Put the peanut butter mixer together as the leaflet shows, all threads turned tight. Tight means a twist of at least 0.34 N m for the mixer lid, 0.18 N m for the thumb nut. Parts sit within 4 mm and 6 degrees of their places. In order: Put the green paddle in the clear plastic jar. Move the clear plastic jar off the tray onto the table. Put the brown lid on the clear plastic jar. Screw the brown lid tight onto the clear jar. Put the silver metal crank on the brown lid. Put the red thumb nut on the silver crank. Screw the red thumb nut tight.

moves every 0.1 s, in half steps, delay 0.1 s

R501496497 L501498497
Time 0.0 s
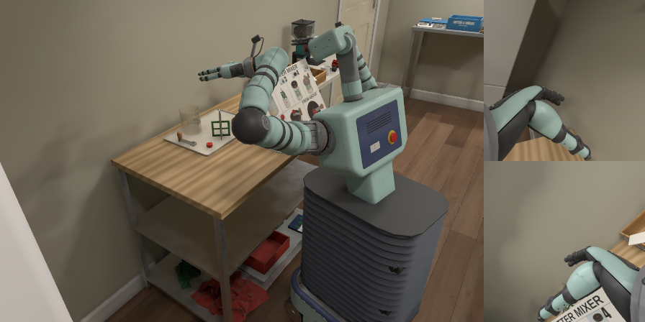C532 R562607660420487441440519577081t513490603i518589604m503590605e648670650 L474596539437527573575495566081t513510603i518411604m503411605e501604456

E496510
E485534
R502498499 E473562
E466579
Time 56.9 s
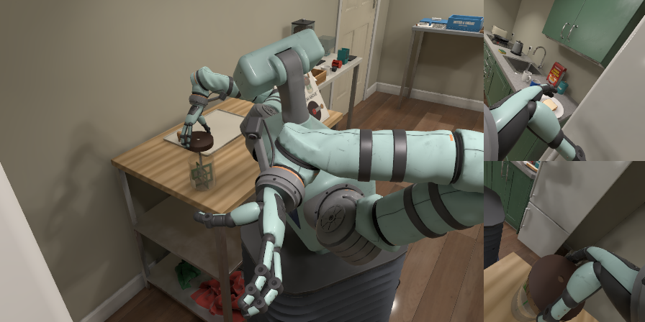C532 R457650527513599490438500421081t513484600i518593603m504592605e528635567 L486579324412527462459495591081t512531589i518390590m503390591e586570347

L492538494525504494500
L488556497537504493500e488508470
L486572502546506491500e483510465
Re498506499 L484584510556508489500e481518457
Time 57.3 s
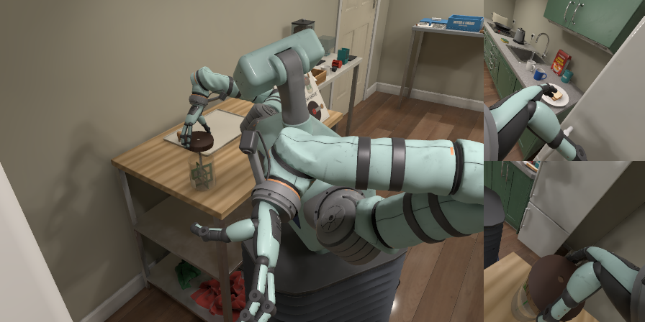C532 R457650527513599490438500421081t513484600i518593603m504592605e528635567 L484588324412537470461480590081t513532589i518390590m503389591e584572342

L483594521565508485500e475526450
L483602536575510483500e469532445
L482604556585510481500e466540441
L487596574592510480500e460546441
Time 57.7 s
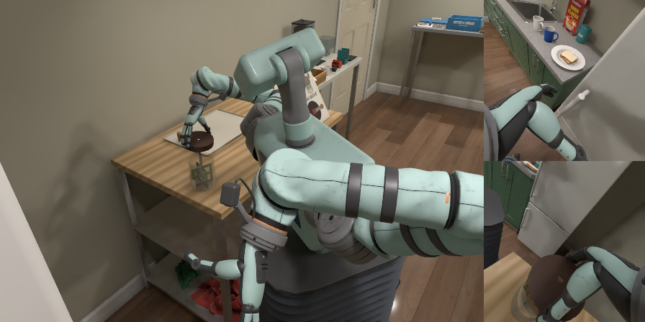C532 R457650527513599490438500421081t513484600i518593603m504592605e528636567 L479613331417555503462438568081t513532589i518390590m503389591e576579328

L489586590600510477500e456556439
L490566604607508476500e452562439
L490544613615506474500
L490518613619502471500
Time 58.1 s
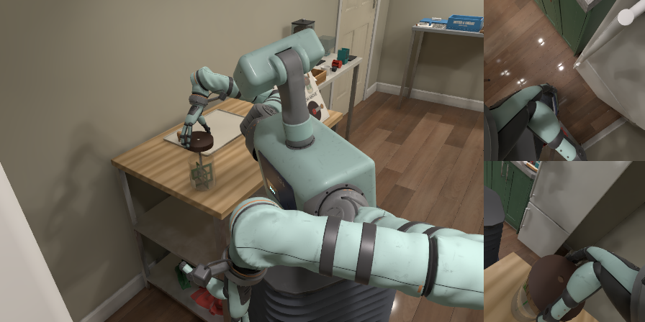C532 R457650526513599490438500421081t513484600i518593603m504592605e528636567 L476630354427547549451414510081t513532589i518390590m503389591e565593315

L485494604621500465500
L478472587624498460500e437596461
L466460566625494454500e436600471
L451458541622490446500e438602481
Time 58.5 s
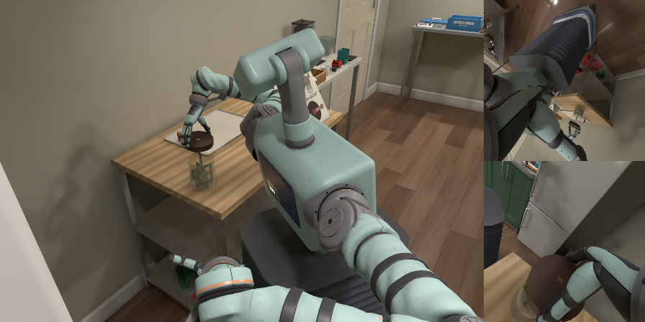C532 R457650526513599490438500421081t513484600i518593603m504592605e528636567 L473628374434512574433446449081t513532589i518390590m503389591e555608308

L438466519620490440500e437606492
L424484501616490434500e438614503
L413510491611492427500e442616514
L405540490605494422500e446612525
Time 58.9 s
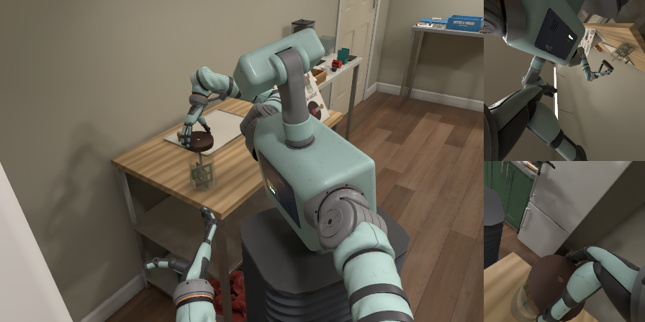C532 R457650526513599490438500421081t513484600i518593603m504592605e528636567 L459621379426480564434536434081t513532589i518390590m503389591e542631306

L406570497596498416500e451608536
L411598510591502413500e456604545
L423616531584506414500e459596553
L436630554577512415500e464590560
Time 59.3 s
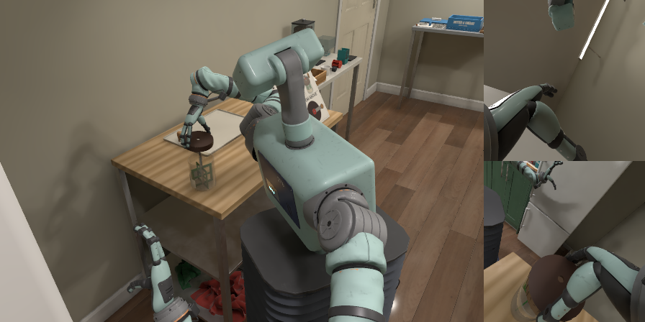C532 R457650526513599490438500421081t513484600i518593603m504592605e528636567 L437636378414489550481597488081t513532589i518390590m503389591e530654313

L453634573571516419500e469580563
L472632591564518422500e473572565
L490624604558520426500
L506610612551524431500
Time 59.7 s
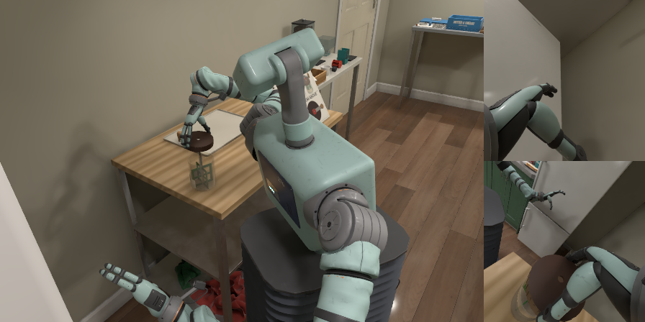C532 R457650527513599490438500421081t513484600i518593603m504592605e528636567 L426669397423513563548577542081t513532589i518390590m503389591e522675330

L518594613546524438500e485544559
L527576609542522445500e488540556
L532560600536520453500e489530550
Rt500509502i498490503m501491502 L532546589528520460500e491522542
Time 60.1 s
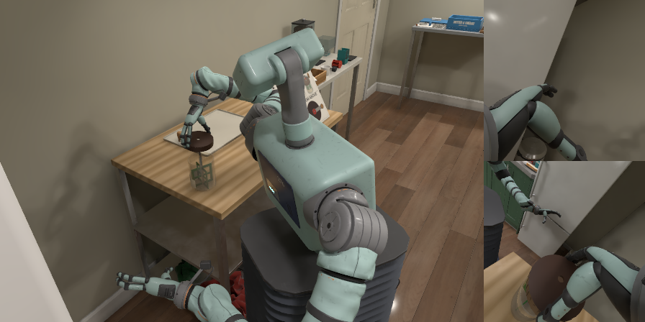C532 R457650527513599490438500421081t513484600i518593603m504592605e528636567 L430687419441518579578536550081t513532589i518390590m503389591e519682340

L530532575523516467500e491516536
L527522560518512476500e491512527
L522514542513510482500e493508519
L513506524507506490500
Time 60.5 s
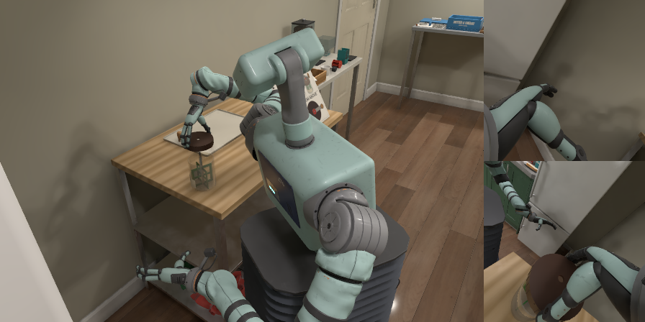C532 R457650527513599490438500421081t514484600i517593603m504592605e528636567 L436696437455515588589506544081t513532589i518390590m503389591e518687349

L506500510502502496500
hold
hold
hold
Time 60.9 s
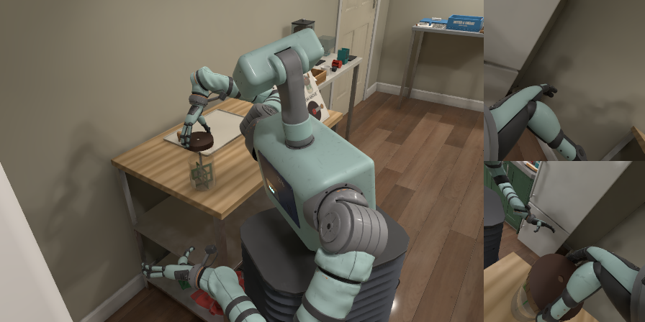C532 R457650527513599490438500421081t514484601i517593603m504592605e528636567 L438697440458514590591500542081t513532589i518390590m503389591e517688351

Rt498508502i500489503
L504496497
L504494497
L504494497
hold
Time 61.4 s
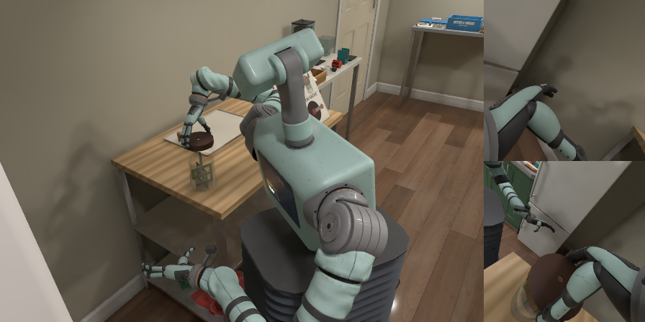C532 R457650527513599490438500421081t513484600i518592602m504592605e528636567 L438697440458514590591500542081t513532589i518390590m503389591e517687350

hold
hold
L503494499
R503498499e500500500 L503490499e495486497
Re500498500 L503484499e492476498
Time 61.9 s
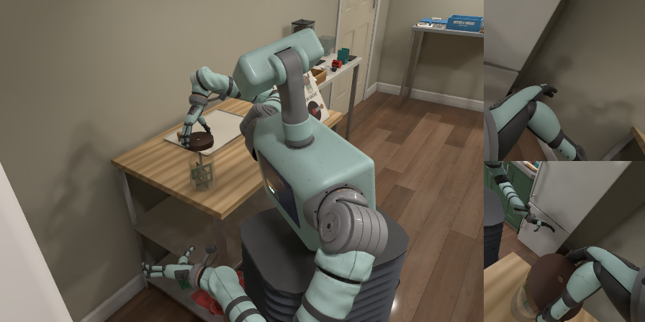C532 R456651527513599490438500421081t513484600i518592603m504592605e528636567 L438696440458514590591500542081t513532589i518390590m503389591e517686350

Re502494501 L503478499e496470500
Re502494501 L503474499e497466501
Re502492501 L501468498e499460502
Rt497508502e502490501 L501464498e501456503
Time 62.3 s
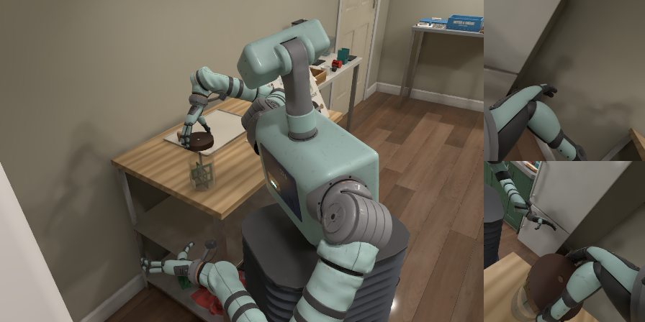C532 R457651527513599489438500421081t513484600i518592603m504592605e528635567 L438691440458514590591500542081t513532589i518390590m503389591e516681349

Re503490499 L503462499e503452504
Re504490497 L503460499e502450505
R503498499e504490497 L502458501e502448505
Re504490495 L503458499e502448505
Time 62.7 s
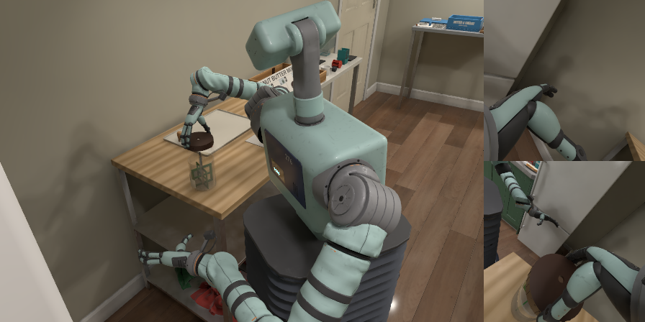C532 R457651527513599489438500421081t512484600i518592603m504592605e530632567 L438682440458514590591500542081t513532589i518390590m503389591e517668350

Re504490495 L503456499e503448504
Re505488494 L503456499e503450504
Re503490493 L503458499e502452505
Re504490491 L503460499e502452505
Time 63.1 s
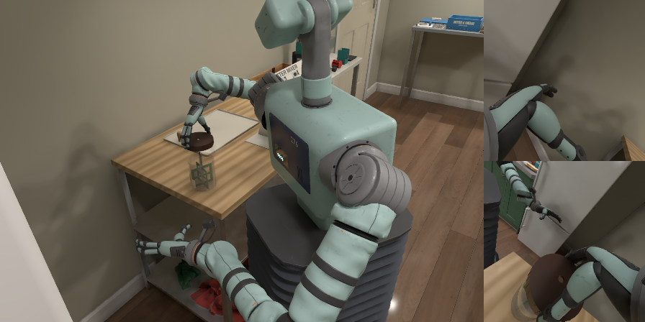C532 R457651527513599489438500421081t512484600i518592603m504592605e531630565 L438672440458514590591500542081t513532589i518390590m503389591e517657351

Rt500508502m500491501e505490489 L503462499e504454506
Re505490489 L501464498e505458507
R504494497e504490491 L501470498e505464504
Re503492493 L503474499e501472503
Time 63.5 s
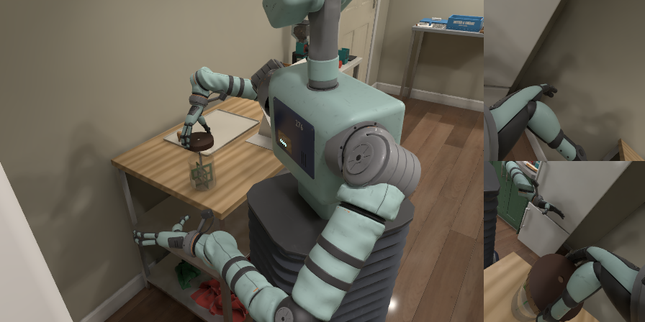C532 R457651527513599489438500421081t513484600i518592603m504591605e532627563 L438665440458514590591500542081t513532589i518390590m503389591e518647352

Re503494495 L503480499e499478502
L501484498e500482500
L501488498e498488499
hold
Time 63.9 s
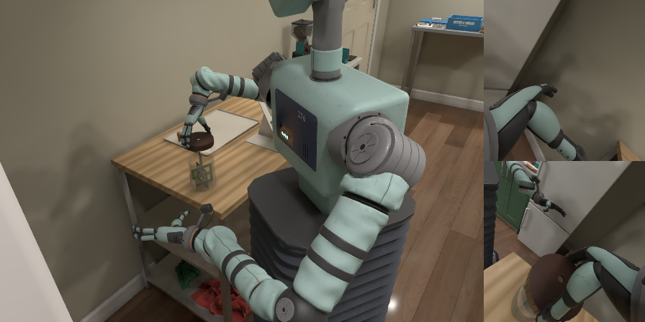C532 R457651527513599490438500421081t513484600i518592603m504591605e532627562 L438662440458514590591500542081t513532589i518390590m503389591e518644352

hold
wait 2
R501494498
R498494495 B499499498
R496496489500498500500 B499499496
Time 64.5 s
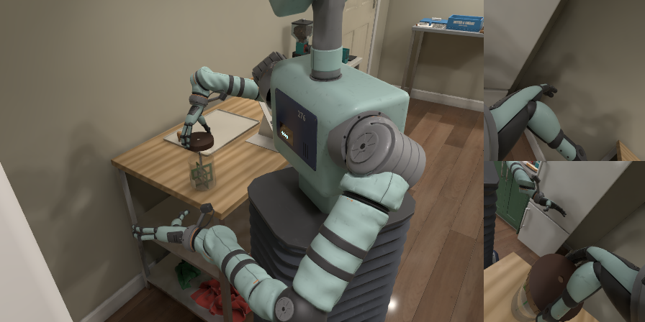C532 R457650526513599490438500421081t513484600i518592603m504591605e532626562 L438662440458514590591500542081t513532589i518390590m503389591e518643352

R493496488500496500500 B498498494
R490496484 B498497492
R488496479499496502500 B497497491
R485496475499494502500 B496497489
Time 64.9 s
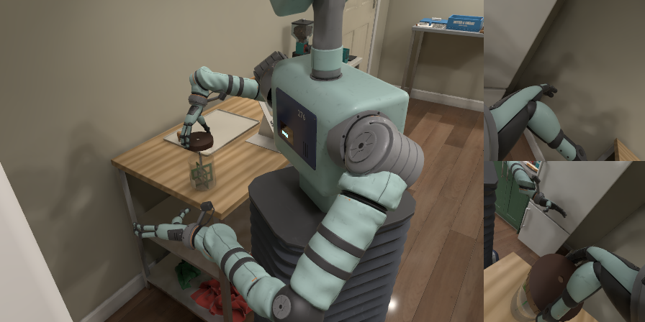C532 R456651526513599490438500421081t513484600i518592603m504591605e531627564 L438662444460514591592500540081t513532589i518390590m503389591e516643354

R483494470500494500500 B496496487
R481494468500494500500 B495495485
R480496465500494500500 B495495484
R478496465499494502500e458510496 B495495483
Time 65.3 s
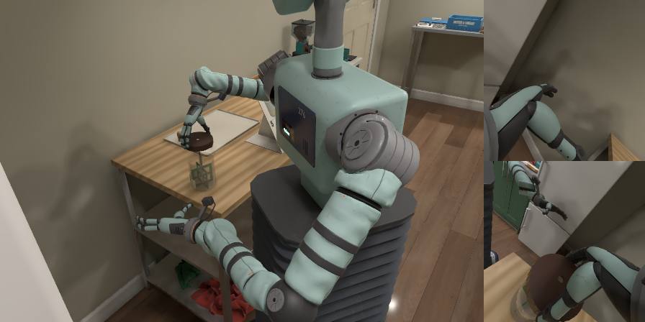C532 R456650526514599490439500421081t513484600i518592603m504591605e530627569 L440662450464514592593500536081t513532589i518390590m503389591e514643358

R475496460499494502500e455510495 B494494481
R472496455500492500500e450508496 B493493480
R472496455500492500500 B493493479
R471496456499492502500 B493493478
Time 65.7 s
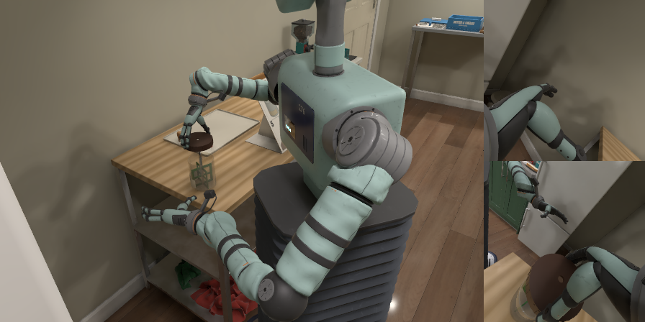C532 R456650526514599490439500421081t513484600i518592603m504591605e528629572 L442662460469514594595500531081t513532589i518390590m503389591e510643364

R470496452499490502500 B493493478
R467496450500490500500 B493493477
R467494449500490500500 B492493476
R468494450499492502500t498508502i501490504m500492501 B492493476
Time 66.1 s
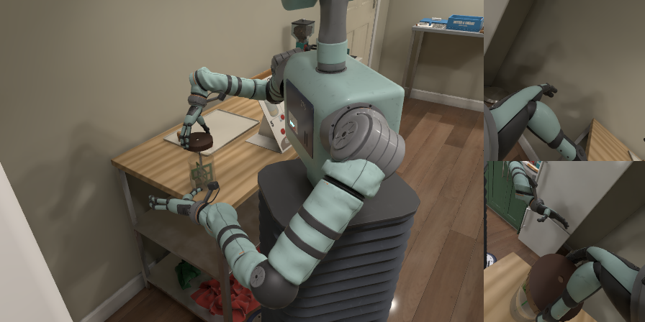C532 R456651526514599490439500421081t513484600i518592603m504591605e526629576 L444662470475514596597500525081t513532589i518390590m503389591e508643369

R470496449500492502500e443512481 B492492476
R469496448500490502500e441514480 B493492476
R468496450500490502500e441510479 B493493477
R467496451500490500500 B492493477
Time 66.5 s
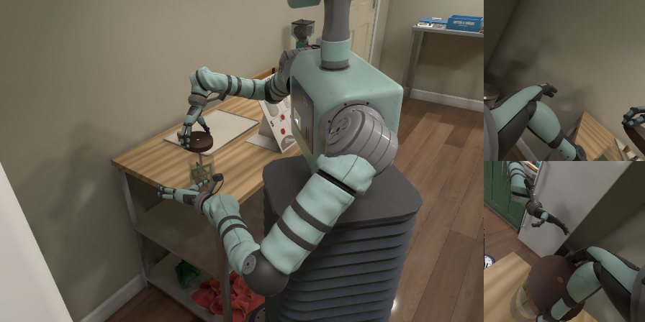C532 R456651526513599490439500421081t513484600i519592603m504592605e525631579 L449662483483514598599500517081t513532589i518390590m503389591e503643378

R468494450500492500500 B492492477
R471494451500492502500 B493493478
R472496456498492502500 B493494479
R473496456500492502500 B493494480
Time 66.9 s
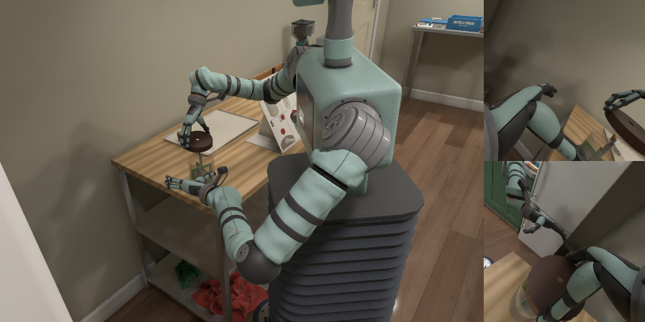C532 R456650526513599490439501421081t512484600i519592603m504592605e524631580 L454662492489514598599500511081t513532589i518390590m503389591e501643383

R475496457500492502500t500508502i498490503 B494493480
R476496460500492500500e458508474 B495494481
R477496464500494500500e462508473 B495495483
R478496467500494502500 B495495485
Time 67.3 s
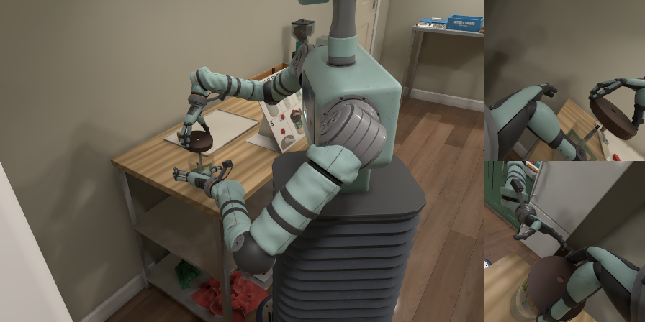C532 R456651526513599490439500421081t513483600i518592603m503591605e524632580 L458662501495514599600500505081t513532589i518390590m503389591e499643389

R482494469500494502500 B495495486
R485496473500496500500 B496496488
R489496476500496500500 B497497490
R488496480 B497497491
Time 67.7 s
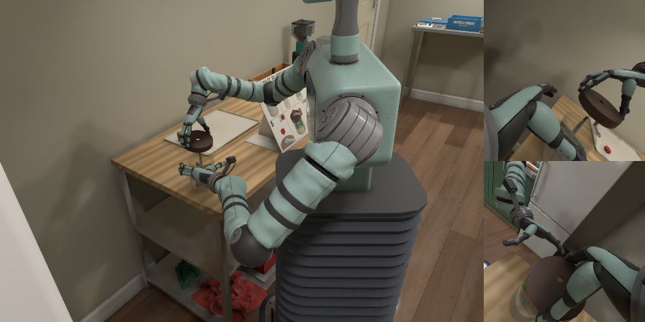C532 R456650527513599490439500421081t513483600i518591603m503591605e524633579 L462662508500514599600500500081t513532589i518390590m503389591e498643395

R490496484500498500500 B498498493
R494496488 B499499495
B499499497
R500496494
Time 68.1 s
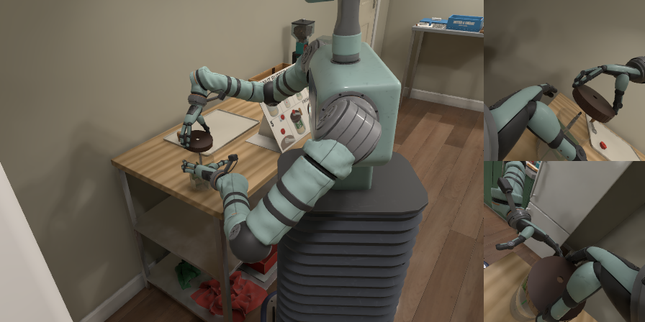C532 R456650527513599490439500421081t513483600i518591603m503591605e524633579 L464662510502514599600500498081t513532589i518390590m503389591e498643396

hold
hold
hold
E507501
E529504
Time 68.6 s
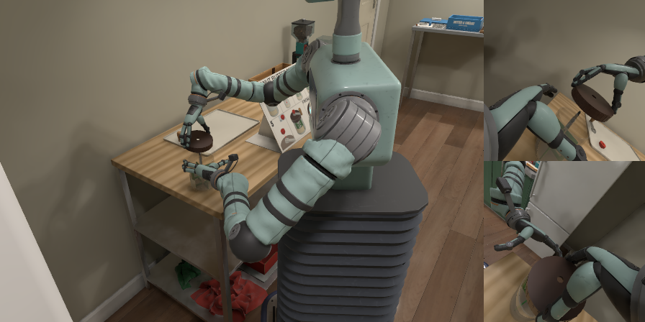C532 R456650527513599490438500421081t513483600i518591603m503591605e524633579 L464662511502514599600500498081t513532589i518390590m503389591e498643396

E560509
E594514
E620517
E636519
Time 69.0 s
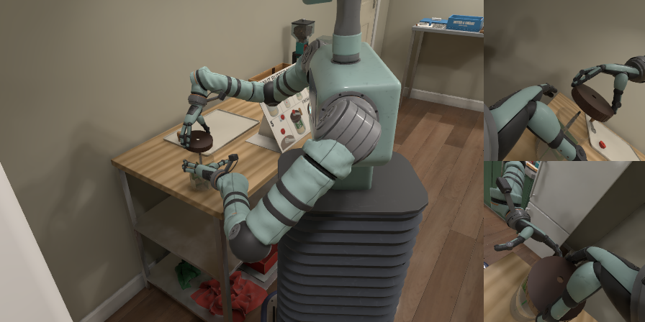C532 R456650527513599490438500421081t513483600i518591603m503591605e524633579 L464662511502514599600500498081t513532589i518390590m503389591e498643396

Rt498509502i499492502m501492501 E638519
E627518
E603515
E568510
